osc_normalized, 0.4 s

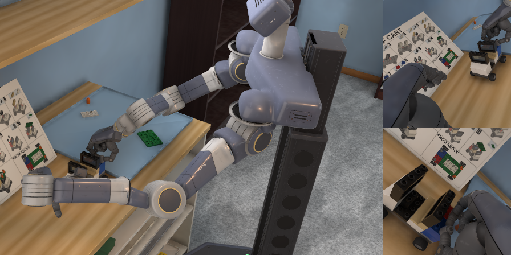R 509 35 81, 2 1 -100, 96 -27 1, 4, tips 18 33 106, 18 59 107, 7 45 63, -10 43 56, -22 42 51. L 583 337 170, -11 -34 -94, -50 83 -24, 96, tips 15 12 123, 21 -106 124, 4 -106 125, -13 -107 122, -28 -104 102. Base. Camera 258 1388 1098, -1 -85 -53, -99 -5 11

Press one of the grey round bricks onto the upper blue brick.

[-0.001, -0.004, -0.002, 0.025, 0.001, 0.002, 1.00, 0.002, 0.021, -0.006, 0.007, -0.016, -0.007, -0.006, 0.005, 0.001, 0.000, 0.000, 0.000, 0.000, 0.000, 0.000, -0.002, -0.001, 0.002, 0.000, 0.000, 0.000, -1.00, 0.000, 0.000, 0.000, 0.000, 0.000, 0.000, 0.000, 0.000, 0.000, 0.000, 0.000, 0.000, 0.000, 0.000, 0.000, 0.000, 0.000, 0.000]
